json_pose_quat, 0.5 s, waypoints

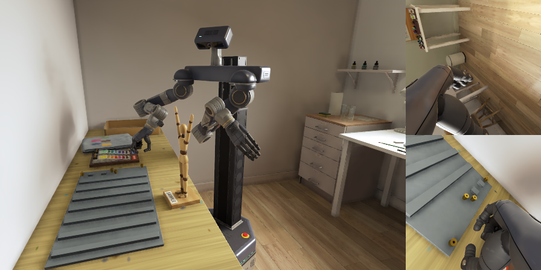R 401 -191 85, 0 1 -100, 94 -34 0, 13, tips 18 27 106, 18 67 108, 6 43 74, -10 40 66, -21 39 60. L 196 337 188, -70 29 -65, -58 -76 28, 96, tips 15 12 123, 21 -106 124, 4 -106 125, -13 -107 122, -28 -104 102. Base. Camera 1057 884 533, -70 -66 -27, -69 72 1
{"right": {"position": [0.401, -0.191, 0.085], "rotation": [0.003, -0.818, -0.576, -0.005], "gripper": 0.013, "thumb": [0.018, 0.027, 0.106], "index": [0.018, 0.067, 0.108], "middle": [0.006, 0.043, 0.074], "ring": [-0.010, 0.040, 0.066], "little": [-0.021, 0.039, 0.060]}, "left": {"position": [0.196, 0.337, 0.188], "rotation": [0.004, -0.841, 0.346, 0.417], "gripper": 0.096, "thumb": [0.015, 0.012, 0.123], "index": [0.021, -0.106, 0.124], "middle": [0.004, -0.106, 0.125], "ring": [-0.013, -0.107, 0.122], "little": [-0.028, -0.104, 0.102]}, "base": [0.000, 0.000, 0.000]}

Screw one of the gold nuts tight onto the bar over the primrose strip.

{"right": {"position": [0.404, -0.186, 0.085], "rotation": [0.001, -0.818, -0.576, 0.000], "gripper": 0.014, "thumb": [0.018, 0.027, 0.107]}, "left": {"position": [0.199, 0.342, 0.185], "rotation": [-0.001, -0.840, 0.347, 0.418]}, "base": [0.001, 0.002, 0.001]}
